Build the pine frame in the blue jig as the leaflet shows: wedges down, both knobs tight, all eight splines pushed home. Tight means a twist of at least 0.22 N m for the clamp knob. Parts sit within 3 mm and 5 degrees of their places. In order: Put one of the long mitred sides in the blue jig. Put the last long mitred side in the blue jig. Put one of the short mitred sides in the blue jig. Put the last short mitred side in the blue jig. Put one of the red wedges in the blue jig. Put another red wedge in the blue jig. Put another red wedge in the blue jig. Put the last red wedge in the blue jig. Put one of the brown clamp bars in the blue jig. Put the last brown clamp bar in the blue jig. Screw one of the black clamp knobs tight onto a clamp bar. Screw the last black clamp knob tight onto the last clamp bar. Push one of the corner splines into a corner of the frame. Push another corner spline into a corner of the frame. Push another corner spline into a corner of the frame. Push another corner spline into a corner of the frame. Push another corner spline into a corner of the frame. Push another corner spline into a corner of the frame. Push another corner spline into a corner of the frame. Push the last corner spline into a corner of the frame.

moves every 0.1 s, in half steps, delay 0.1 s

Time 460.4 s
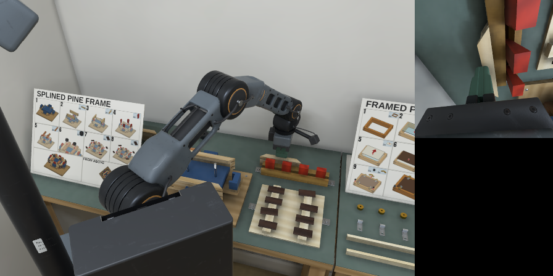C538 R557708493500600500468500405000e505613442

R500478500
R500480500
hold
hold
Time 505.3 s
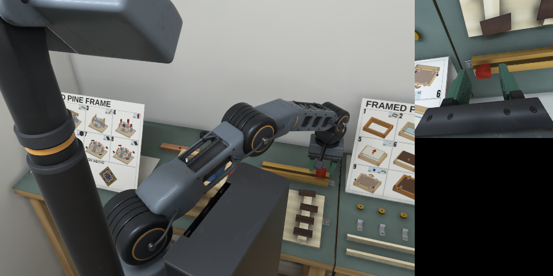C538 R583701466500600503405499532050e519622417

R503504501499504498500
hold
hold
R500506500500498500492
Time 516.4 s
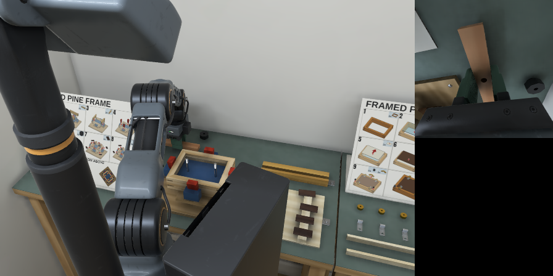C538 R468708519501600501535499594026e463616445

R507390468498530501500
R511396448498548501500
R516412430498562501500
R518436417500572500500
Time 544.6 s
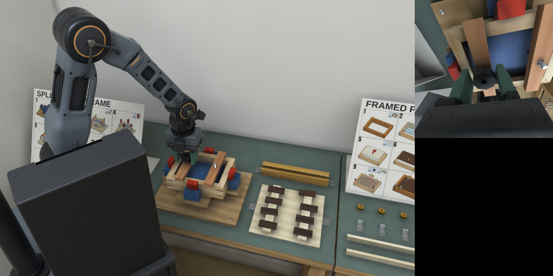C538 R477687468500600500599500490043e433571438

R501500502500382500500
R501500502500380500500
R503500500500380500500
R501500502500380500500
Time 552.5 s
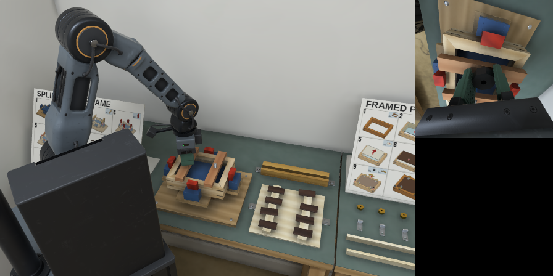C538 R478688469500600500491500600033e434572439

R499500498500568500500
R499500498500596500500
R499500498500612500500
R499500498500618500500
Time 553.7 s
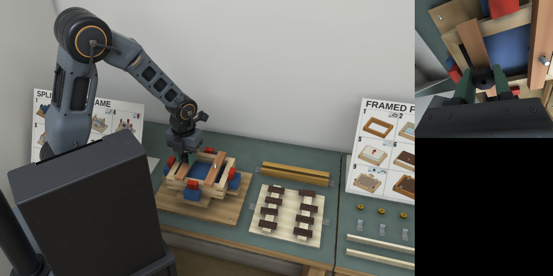C538 R477688468500600500580500440033e433572438

R498500501498620501500
R498500501500620500500
R498500501500618500500
R498500501498618501500
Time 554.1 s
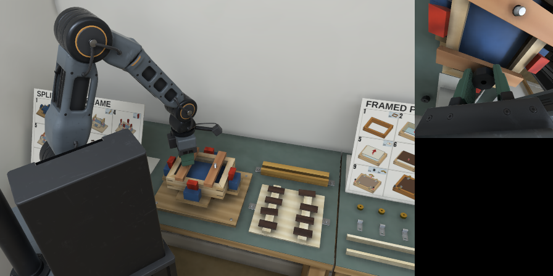C538 R477688469500600500505500400033e433572439

R498500501498620501500
R498500501500620500500
R500500500500620500500
R500500500500620500500
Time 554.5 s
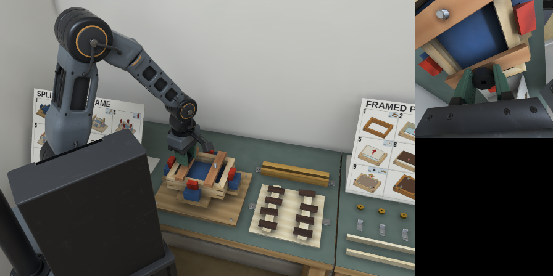C538 R477688469500600499427500432033e434572439

R500500500500620500500
R500500500500620500500
R500500500500618500500
R500500500500610500500
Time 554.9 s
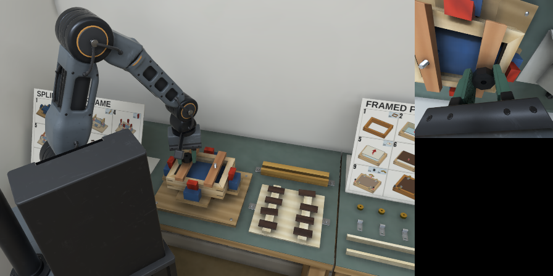C538 R478688469500600499401500513033e434572439

R500500500500596500510
R500500500500558500500
R500500500500522500500
hold
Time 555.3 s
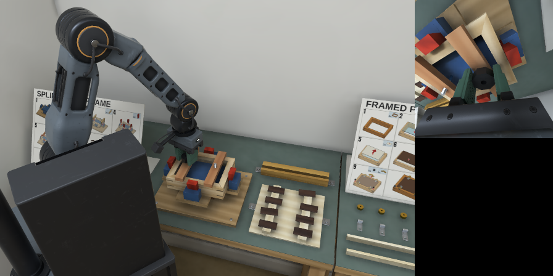C538 R478688469500600500423500564039e434572439

R500500500
hold
hold
R500500500500468500500
R498500501500434500500
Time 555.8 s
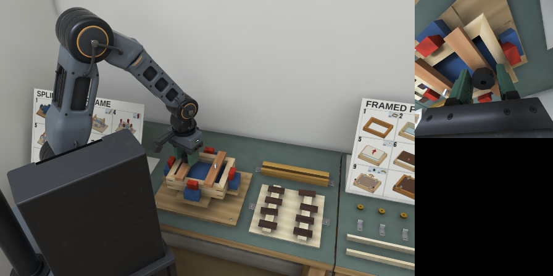C538 R478688469500600500422500563043e434572439

R498500501500408500500
R498500501500396500500
R500500500500390500500
R499500498500390500500
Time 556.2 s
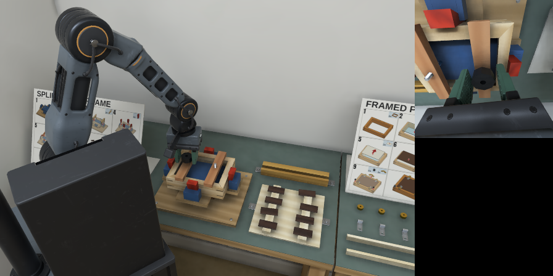C538 R477688469500600499400500499043e434572439

R499500498500390500500
R499500498500388500500
R500500500498388501500
R500500500498388501500
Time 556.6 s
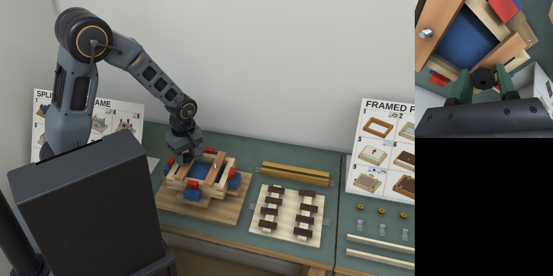C538 R477688469500600499433500426043e434572439

R499500498501388502500
R499498498501388502500
R499498498500390500500
R500500500500390500500
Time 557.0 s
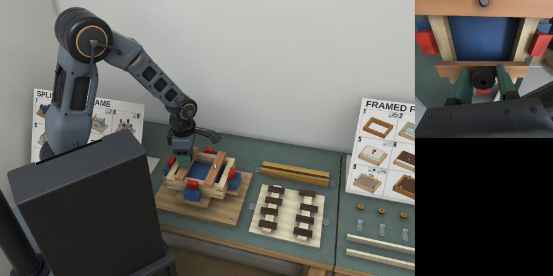C538 R477688469500600499508499400043e433572439

R502500499500388500500
R502500499500388500500
R502500499500388500500
R500500500500390500500
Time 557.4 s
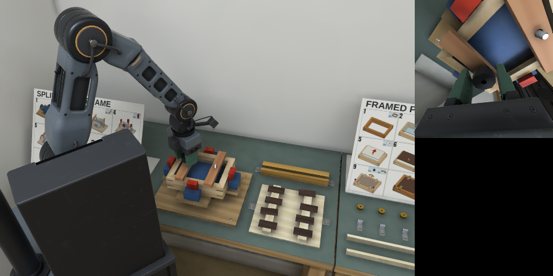C538 R477688469500600500578500438043e433572439

R500500500500390500500
R500500500500388500500
R502500499500388500500
R503500500500390500500
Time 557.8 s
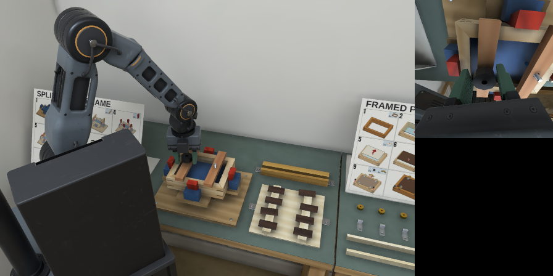C538 R477688468500600500599500515043e434572438

R501500502500398500500
R501500502500412500460
R500500500500446500460
R500500500500480500460
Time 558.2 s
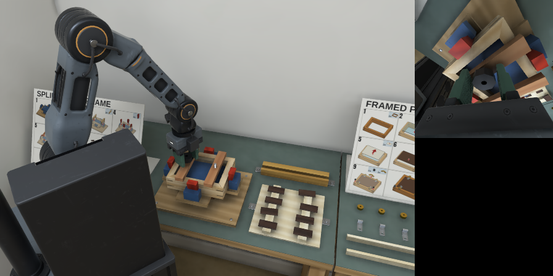C538 R478688469500600500567500575043e434572439

R500500500500498500460
hold
hold
R500500500500506500500
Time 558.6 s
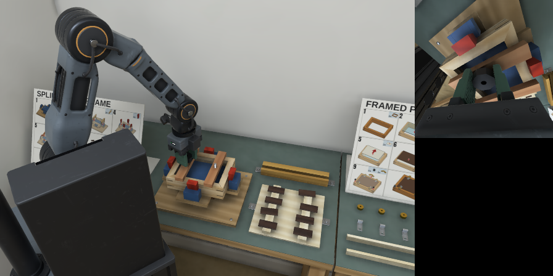C538 R478688469500600500564500577033e434572439

R500500500500532500500
R499500498500564500500
R499500498500588500500
R499500498500602500500
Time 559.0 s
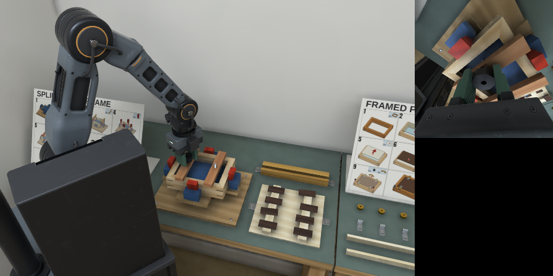C538 R478688469500600500585500553033e434572439

R497500500500610500500
R497500500500612500500
R497500500500612500500
R497500500500612500500
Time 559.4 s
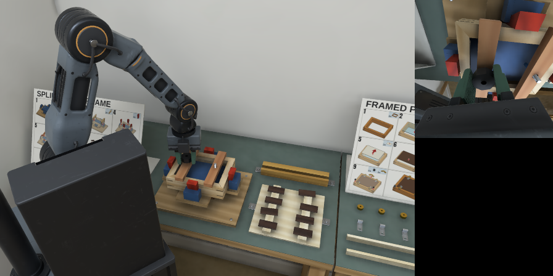C538 R477688469500600500597500476033e434572439

R497500500500612500500
R497500500500612500500
R497500500500610500500
R498500501500610500500
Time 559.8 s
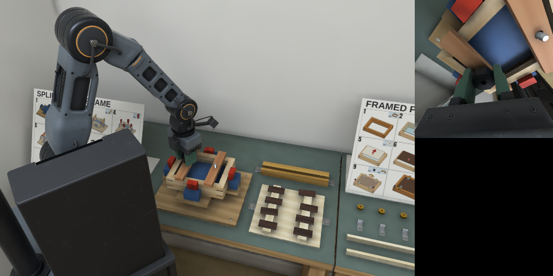C538 R477688469500600500548500412033e434572439

R498500501500612500500
R498500501500612500500
R498500501500612500500
R498500501500612500500
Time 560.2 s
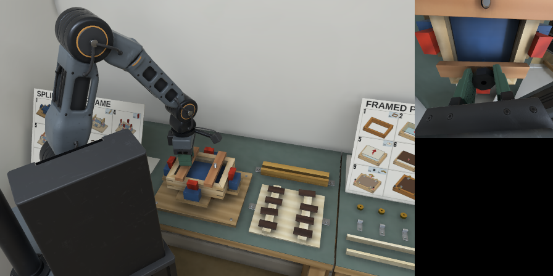C538 R477688469500600500469500405033e434572439

R498500501500612500500
R498500501500612500500
R500500503500612500500
R500500503500612500500
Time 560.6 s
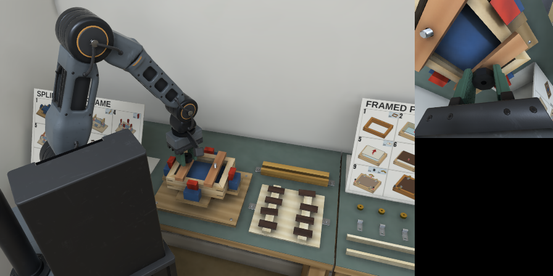C538 R477688469500600500409500458033e434572439

R500500503500612500500
R501500502500610500500
R500500500500602500500
R500500500500588500510
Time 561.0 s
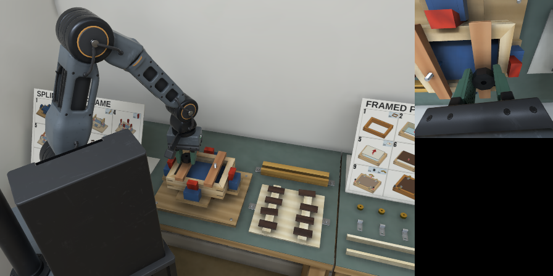C538 R478688469500600500407500536033e434572439

R500500500500554500500
hold
hold
hold
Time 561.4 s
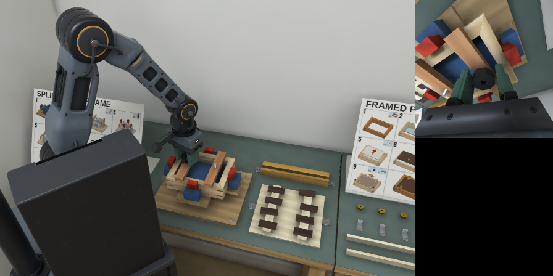C538 R478688469500600500423500564043e434572439

hold
R498500501500468500500
R498500501500434500500
R498500501500410500500
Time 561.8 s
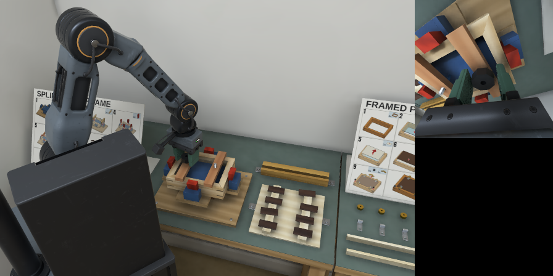C538 R477688469500600500411500545043e434572439

R500500500500396500500
R500500500500390500500
R500500500500390500500
R497500500500388500500
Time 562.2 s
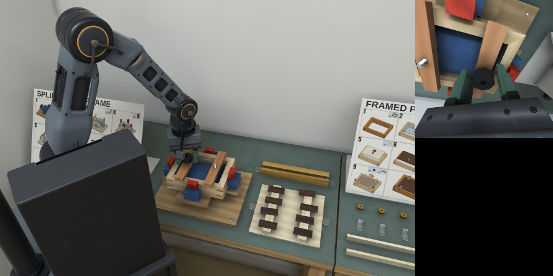C538 R477688469500600500405500469043e434572439

R497500500498388501500
R499500498498388501500
R500500500500388500500
R502500499500390500500
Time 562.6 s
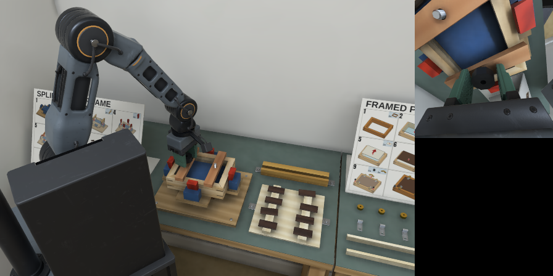C538 R477688469500600499459499409043e434572439

R499500498500390500500
R499500498500388500500
R500498497500388500500
R502498499500388500500
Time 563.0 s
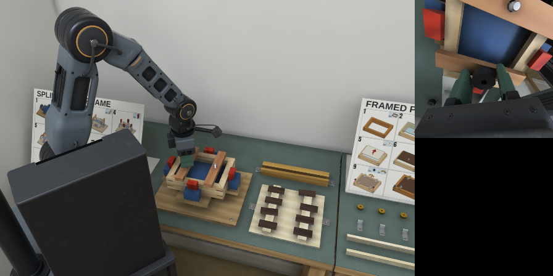C538 R477688469501600499538499408043e433572439

R502500499500390500500
R500500500498390501500
R500500500498388501500
R500500500500388500500
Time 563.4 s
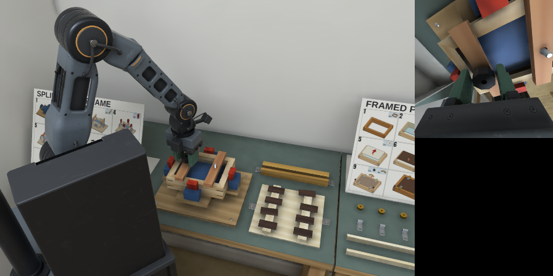C538 R477688469500600499594500465043e434572439

R502500499500388500500
R502500499500388500500
R503500500500390500500
R501500502500398500500
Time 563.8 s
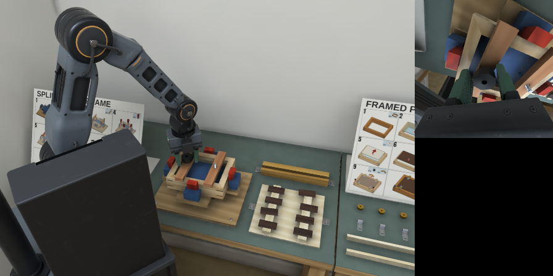C538 R478688468500600500590500544043e434572439

R501500502500412500460
R500500500500448500460
R500500500500482500460
R500500500500498500462
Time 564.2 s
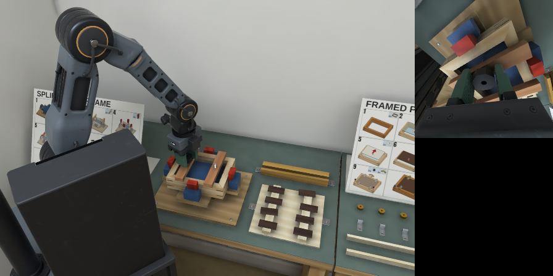C538 R478688469500600500564500577034e434572439

hold
hold
R500500500500506500500
R500500500500534500500
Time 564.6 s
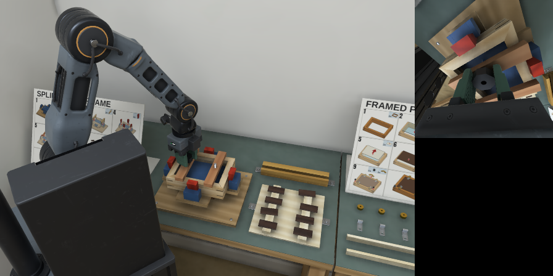C538 R478688469500600500565500576033e434572439

R499500498500566500500
R497500500500594500500
R497500500500610500500
R497500500500616500500
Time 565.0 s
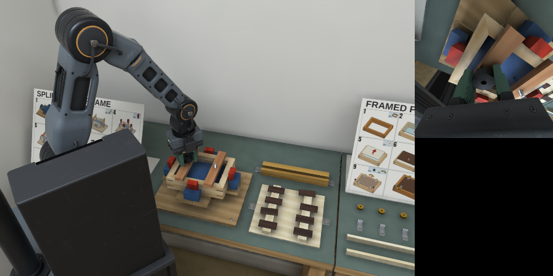C538 R478688469501600500597499523033e434572439

R497500500500618500500
R497500500500618500500
R497500500500618500500
R498500501500618500500
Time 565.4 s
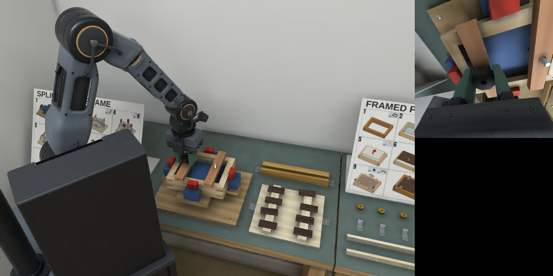C538 R477688469500600499580499441033e434572439

R498500501500618500500
R498500501500618500500
R498500501500618500500
R498500501500618500500
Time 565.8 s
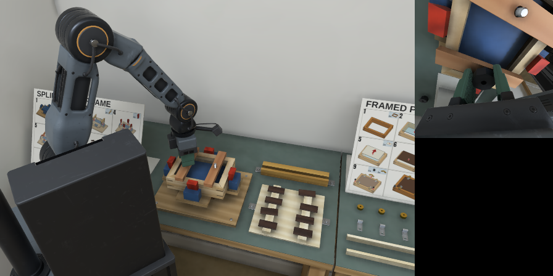C538 R477688469500600499507499400033e434572439

R498500501500618500500
R498500501500618500500
R500500503500618500500
R500500503500618500500
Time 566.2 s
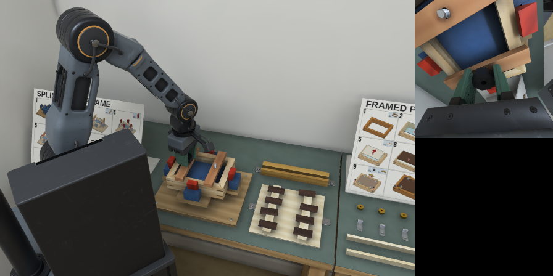C538 R477689469499600499428499430033e434572439

R500500503500616500500
R500500503500602500500
R501500502499582498500
R500500500500564500500
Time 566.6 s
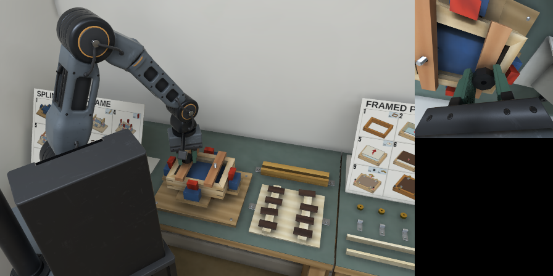C538 R478689469499600499400499496033e434572439

R498500501500552500500
R498500501500540500500
R498500501500528500500
R498500501500516500500
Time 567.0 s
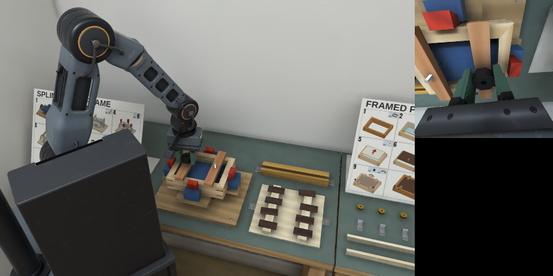C538 R478689469499600500403499524033e434572439

hold
hold
R498500501500504500513
hold
hold
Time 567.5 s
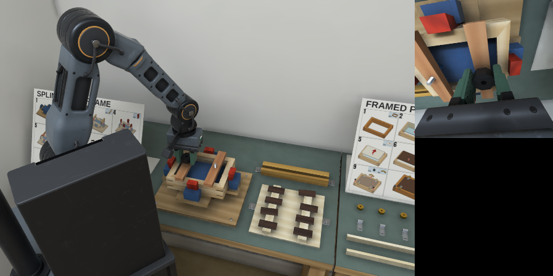C538 R478689469499600500404499527033e434572439

hold
hold
hold
R500498500
R500488500
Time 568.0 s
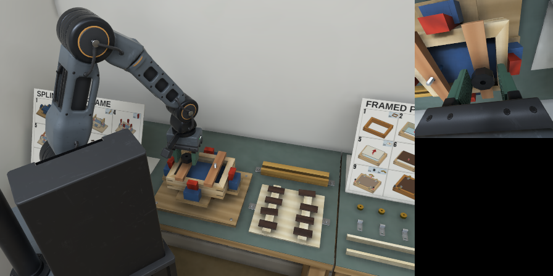C538 R477689469499600500404499528046e434572439

R501474502500498500509
R501462504500494500500
R499456513500490500500
R495460538500480500500
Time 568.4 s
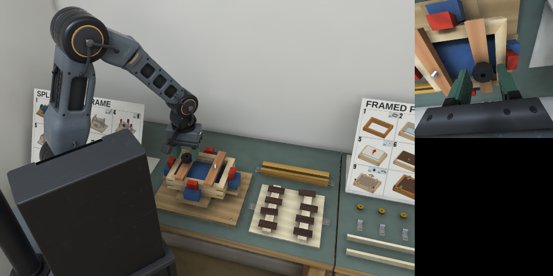C538 R477683470499600500403499525047e430570436

R492474565500470500500
R489496591500462500500
R485516609500456500500
R470530612500452500500
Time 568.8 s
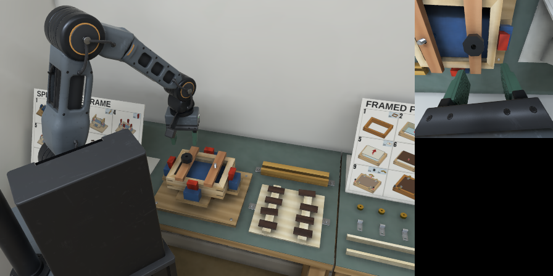C538 R476679485499600499400499502055e431572444

R453538607502450499500
R434540594503448500500
R420542581501446502500
R407542569501446502500
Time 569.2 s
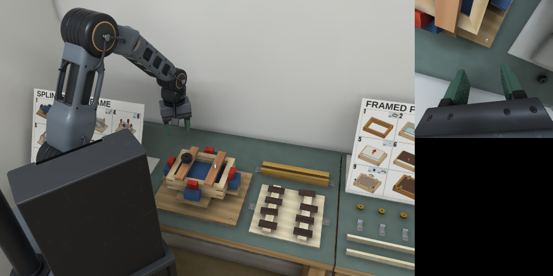C538 R465686507500600499406499465055e431578458

R399542558503446500500
R393540549503448500500
R391540543501448502500
R391542543500448500500
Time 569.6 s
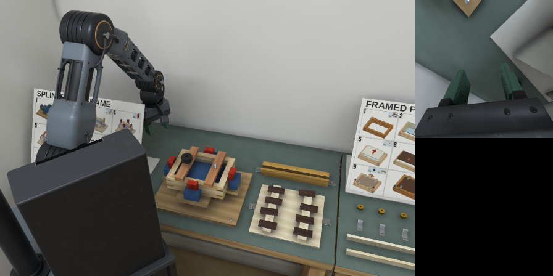C538 R443695519500600499427500432055e424582467

R393542542500448500500
R396542540501450502500
R403540537501452502500
R419538531501458502500
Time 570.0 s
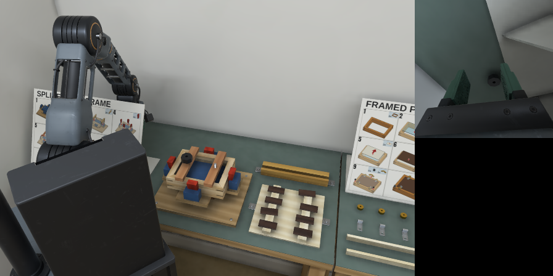C538 R421704528500600499457499410055e414588477

R436534524501464502500
R459530515501474502500
R477522509501482502500
R491512504
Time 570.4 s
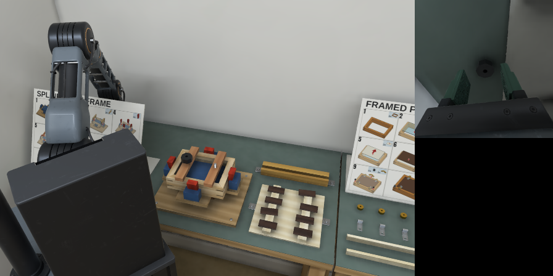C538 R409711533500600499480499402055e409593482

R498504501500498500500
hold
R500500500
R500502500500500500491
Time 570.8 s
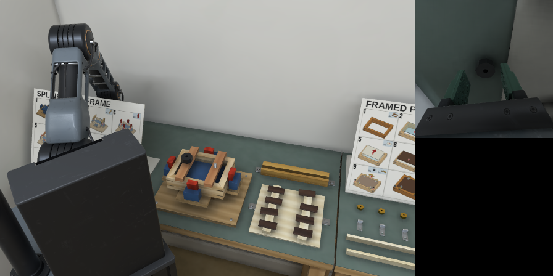C538 R409712533500600499482499402055e409594482

R500514497502496499500
R500526497502492499500
R500532497500490500500
R500530497500490500460
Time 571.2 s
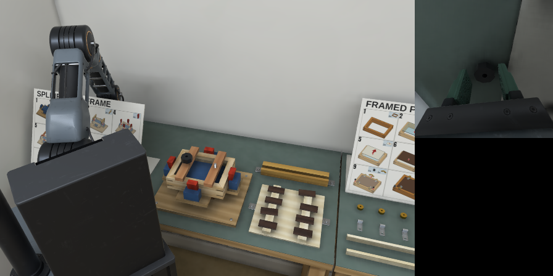C538 R409716532500600500487500401046e409596484

R500518497500494500460
R499506498500498500463
hold
R500500500
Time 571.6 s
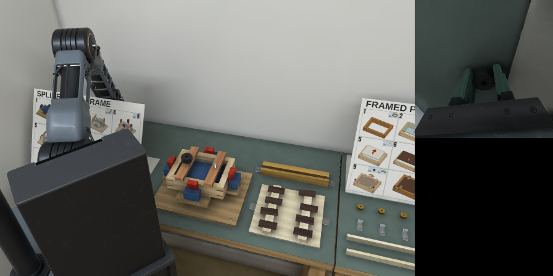C538 R409718532500600500489500401033e409598485

R500494500500498500500
R503486500500494500500
R514474500500482500500
R532468500500466500500
R559462497500448500500
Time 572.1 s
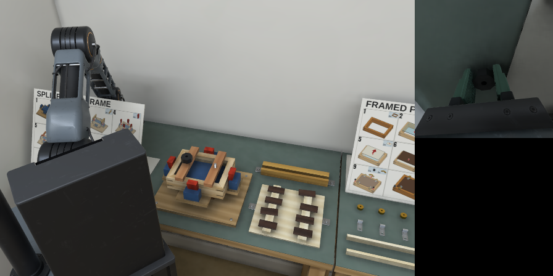C538 R411715532500600500499500400033e411595483

R585462496500436500500
R607462495500428500500
R617462495500422500500
R621464495499420498500
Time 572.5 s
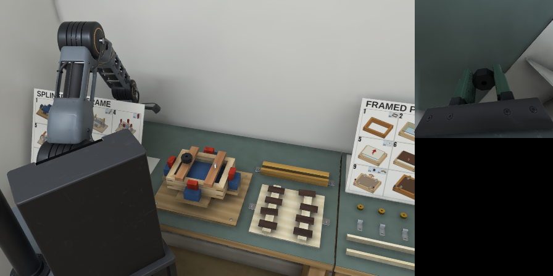C538 R430707531500600500546501411033e422590478

R621466495499422498500
R621468490499422498500
R619468484500420497500
R612466474502420499500
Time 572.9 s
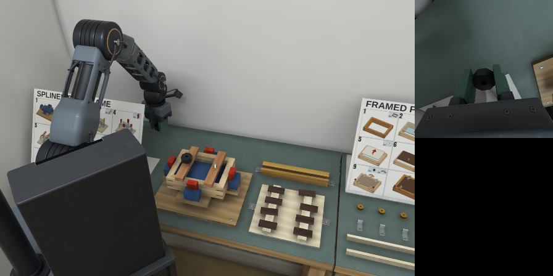C538 R456699529500600500587500451033e433589473

R603466461500418500500
R591466445499418498500
R579464431499418498500
R567464415499418498500
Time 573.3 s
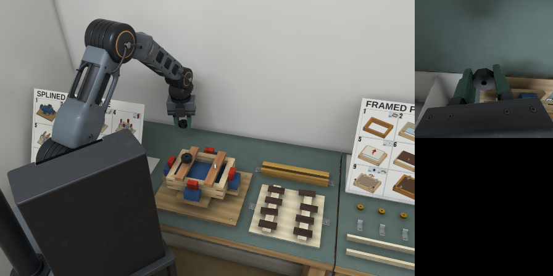C538 R477692519500600500600500508033e441586465

R556466403500420500500
R547468393500420500500
R539468386499422498500
R537468383499422498500
